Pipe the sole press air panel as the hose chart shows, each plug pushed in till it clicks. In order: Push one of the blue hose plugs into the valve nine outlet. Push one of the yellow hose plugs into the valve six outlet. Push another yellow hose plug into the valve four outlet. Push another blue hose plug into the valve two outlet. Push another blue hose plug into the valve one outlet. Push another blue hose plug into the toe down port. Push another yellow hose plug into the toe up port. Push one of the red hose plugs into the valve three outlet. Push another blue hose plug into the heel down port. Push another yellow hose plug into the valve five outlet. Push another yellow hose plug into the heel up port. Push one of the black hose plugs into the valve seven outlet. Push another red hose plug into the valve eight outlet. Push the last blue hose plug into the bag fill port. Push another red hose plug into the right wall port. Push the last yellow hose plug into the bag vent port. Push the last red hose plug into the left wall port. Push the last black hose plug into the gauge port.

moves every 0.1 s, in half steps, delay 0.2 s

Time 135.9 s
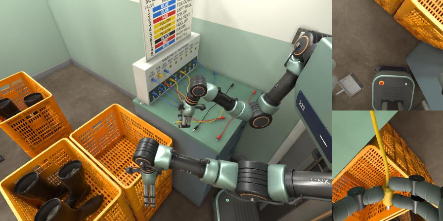C546 R512675398474596500513504401006t500488630i512509631m488512632e598657390 L481684324500600500507500600126t500575645i512426647m488426647e558630303

R563490602506562500500
R574494604504560501500t500517488i500487491m500484490
R580496604504556501500t500519486i500485490m500482489
R575494599504546501500t500520485i500484489m500481488
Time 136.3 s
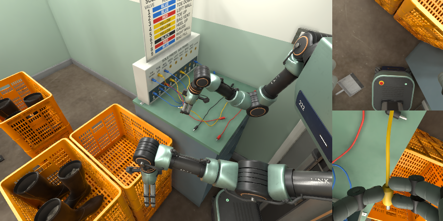C546 R520673419476596516470508405006t500488630i512509631m488512632e602657407 L481683324500600500507500600126t500575645i512426647m488426647e558631303

R562490592502534499500
R550488585502524499500
R539488584502516499500t500519486i500485490m500482489
R530488581500510500500t500516489i500488492m500484491
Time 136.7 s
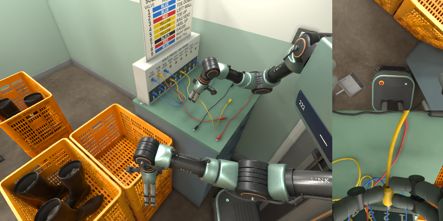C546 R534671439481595524444510418006t500488630i512509631m488512632e616649436 L481683324500600500507500600126t500575645i512426647m488426647e558630303

R520490590
R511492603
R498502615t500519486i500485490m500482489
R485512619500500500500t500520485i500484489m500481488
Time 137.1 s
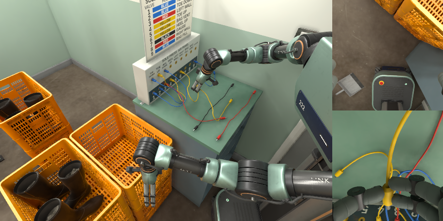C546 R539670457483595526439510422006t500488630i512509631m488512632e625623462 L481683324500600500507500600126t500575645i512426647m488426647e558630303

R474528618
R468546611
R458558598
R444562581502500501500
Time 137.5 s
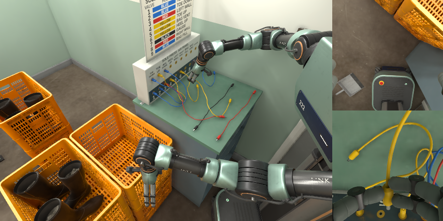C546 R536674481483595525439510422006t500488630i512509631m488512632e625607470 L481683324500600500507500600126t500575645i512426647m488426647e558630303

R443550556
R449532540
R465512523
R485500506
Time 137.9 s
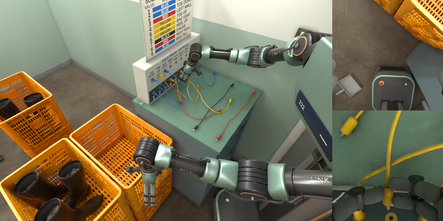C546 R525686498483595525438509422005t500488630i512509631m488512632e613627459 L481684324500600500507500600126t500575645i512426647m488426647e558630303

Rt500519486i500485490m500481489
Rt500516489i500488492m500484491
Rt500515490m500485492
hold
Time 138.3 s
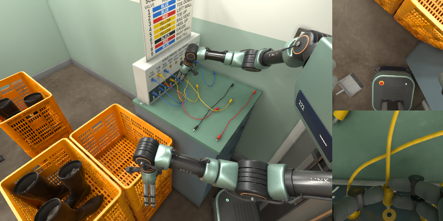C546 R522687500483595526439510422005t500488630i512509631m488512632e606629456 L481683324500600500507500600126t500575645i512426647m488426647e558631303

hold
R501496496
hold
hold
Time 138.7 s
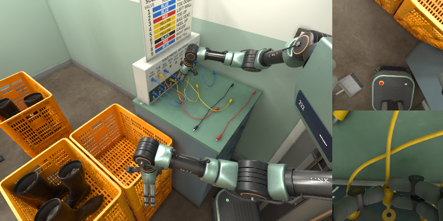C546 R521687500483595526439510422005t500488630i512509631m488512632e606629456 L481684324500600500507500600126t500575645i512426647m488426647e558630303

hold
R493494506496498495500
R486490510493498492500
R484492509
R489498505
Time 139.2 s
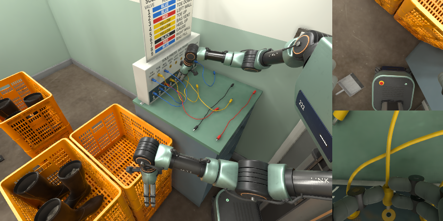C546 R521687500484595525439510421005t500488630i512509631m488512632e605629455 L481683324500600500507500600126t500575645i512426647m488426647e558630303

R493502506
R495500506
R495500506
R493498506
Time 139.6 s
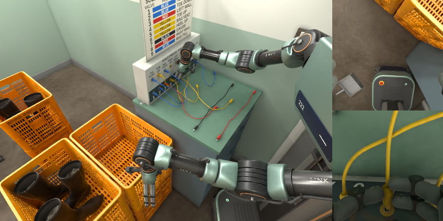C546 R518687502486596523440510421005t500488630i512509631m488512632e598629454 L481684324500600500507500600126t500575645i512426647m488426647e558631303

R490498507
R488498510t500516489m500484491
R485498513t500518487i500486490m500483490
R485498513t500520485i500485489m500481488
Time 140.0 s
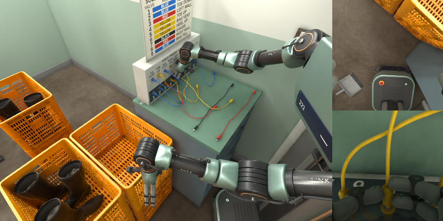C546 R517687503487596523440510421005t500488630i512509631m488512632e595628453 L481683324500600500507500600126t500575645i512426647m488426647e558630303

R483496513i500484489
R481496514
Rm500480488
hold
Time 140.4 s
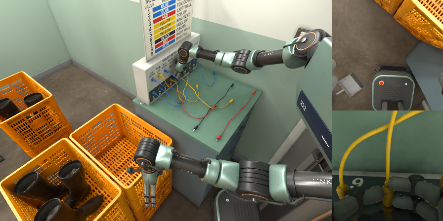C546 R515687505487596523440510421005t500488630i512509631m488512632e591627451 L482683323500600500507500600126t500575645i512426647m488426647e558630303

hold
hold
R495496504m500481488
R500496500t500515489i500489492m500486492
R507498494t500503496i500500497m500497496
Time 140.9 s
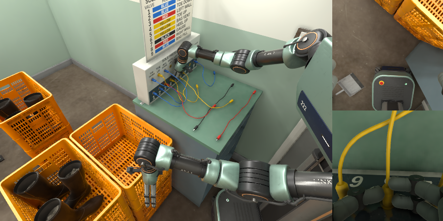C546 R515687505487597523440510421005t500488630i512509631m488512632e590627451 L482683323500600500507500600126t500575645i512426647m488426647e558630303

R512496490t500495500i500507499m500504499
R516486483t500494500i500508499m500506499
R519474480t500494500i500508500m500507500
R522462481500504500500t500496500i500504500m500504500
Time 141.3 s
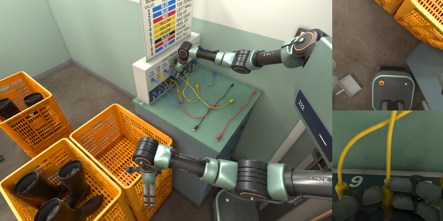C546 R515688505486596523440510421007t500487629i512510630m488512630e593628452 L481684324500600500507500600126t500575645i512426647m488426647e558630303

R528460483498512501500t500499500i500501501m500501500
R547460484494526500500
R568462484490538501500t500501500
R582474487490546501500
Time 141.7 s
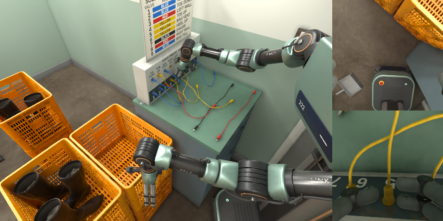C546 R519682501487596523437510423019t500481629i512517630m488518630e600627455 L481683324500600500507500600126t500575645i512426647m488426647e558631303

R584492488490550503500
R574514491495550506500
R566532491499548511500
R556554492503546516500
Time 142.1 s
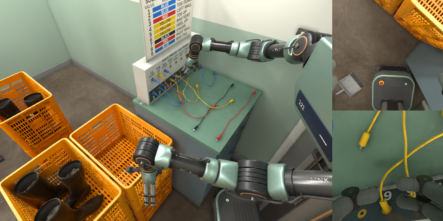C546 R534677499492598521417505445018t500482629i512517631m488517630e615619464 L481683324500600500507500600126t500575645i512426647m488426647e558630303

R546566495506542519500
R532564497505532517500
R518552497501522512500
R508530498
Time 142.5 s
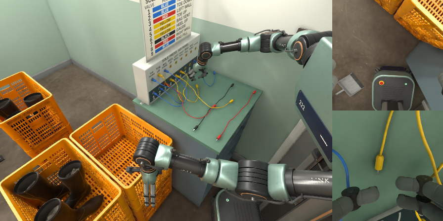C546 R545688498490596525403497475018t500482629i512517631m488517630e627610469 L481683324500600500507500600126t500575645i512426647m488426647e558630303

R503510497
hold
hold
hold
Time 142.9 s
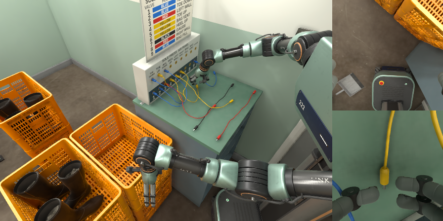C546 R547695498487595527402491484018t500482629i512517631m488517630e629614467 L481683324500600500507500600126t500575645i512426647m488426647e558630303

hold
R502496499
R502496501
hold
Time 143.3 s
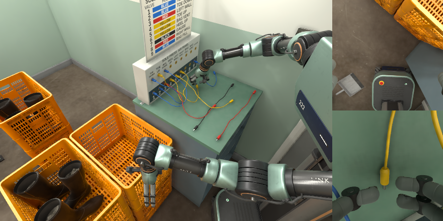C546 R547695498487595527402492484018t500482629i512517631m488517630e629614467 L481683324500600500507500600126t500575645i512426647m488426647e558630303

R504496499
hold
hold
R500512500502500493500
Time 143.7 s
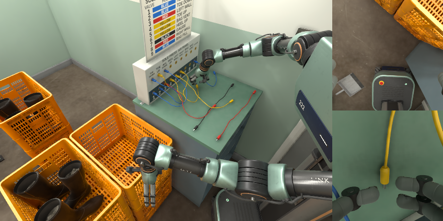C546 R547695498488595527402492484018t500482629i512517631m488517630e629614467 L481684324500600500507500600126t500575645i512426647m488426647e558630303

R498528499504498486500
R498538494
R501532496
R503524497502498499500
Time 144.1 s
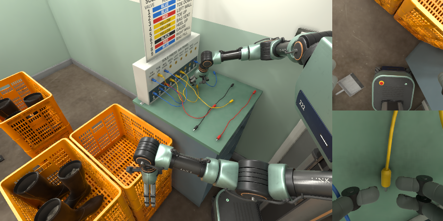C546 R547698498492596528401496483018t500482629i512517631m488517630e627621463 L481683324500600500507500600126t500575645i512426647m488426647e558630303

R504516499
R504508499
hold
R501500498
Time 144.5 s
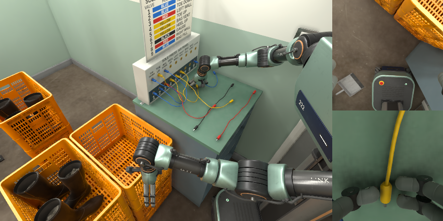C546 R547704498493596529402499482018t500482629i512517631m488517630e625627460 L481683324500600500507500600126t500575645i512426647m488426647e558630303

hold
hold
Rt500504500i500497500m500496500
Rt500505500i500496500
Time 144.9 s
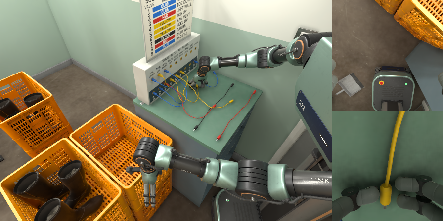C546 R547704498493596529402498482018t500482629i512516630m488517630e625628459 L481684324500600500507500600126t500575645i512426647m488426647e558630303

Rm500495500
Rt500504500i500496501m500495500
Rt500503500i500496501m500495500
Rt500498500i500496501m500498500
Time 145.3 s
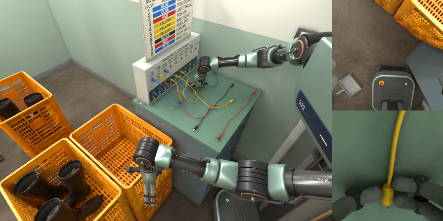C546 R547704498493596529402498482010t500486629i512513630m488514630e625628459 L481683324500600500507500600126t500575645i512426647m488426647e558630303

Rt500506496i500495498m500494497
Rt500514491i500490494m500488493
R504496499t500520486i500486491m500484490
R503484497
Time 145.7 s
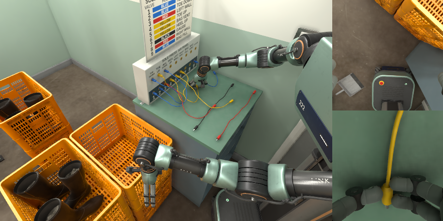C546 R547704498493596529402498482007t500486630i512510630m488511631e625628459 L481683324500600500507500600126t500575645i512426647m488426647e558630303

R503470495t500519487m500484491
R499452490500496500500t500515490i500489494m500486493
R496438485498488501500m500487493
R479416477498472501500
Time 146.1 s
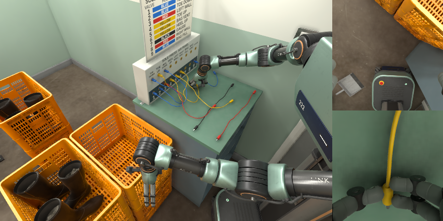C546 R547702498493596529402499482006t500487630i512510630m488512631e626625461 L481684324500600500507500600126t500575645i512426647m488426647e558630303

R460400470498456501500t500516489i500488493m500485492
R442398465498448499500t500518487i500486491m500484490
R430404466498448499500t500517488i500486492m500484491
R418410470500448500500t500515490i500488493m500486492
